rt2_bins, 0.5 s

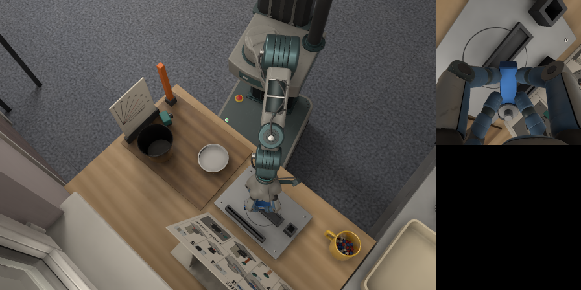R 601 248 97, 23 8 -97, 92 -34 19, 33, tips 0 -26 157, 26 0 157, 0 26 157, -26 0 157. Base. Camera 967 345 1405, -34 -23 -91, -46 89 -5

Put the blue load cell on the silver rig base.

0 130 153 125 128 152 60 226 128 128 128 128 128 128 128 128 128 128 128 128 128 128 128
